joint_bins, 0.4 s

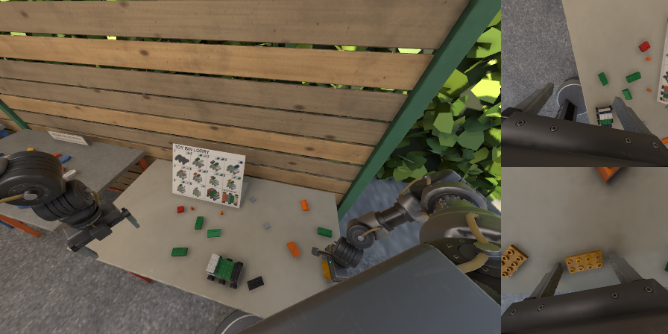R joints 51 63 -123 114 -26 -38 -124, 213 -404 13, 0 0 -100, 91 -41 0, 85. L joints 110 38 -128 115 -61 4 -166, 473 295 295, 0 0 -100, 52 -85 0, 110. Torso joints 896. Base. Camera 127 -27 816, 68 -24 -70, -33 -94 0

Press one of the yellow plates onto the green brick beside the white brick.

128 128 127 128 129 128 128 120 128 128 128 128 128 128 128 255 128 128 128 128
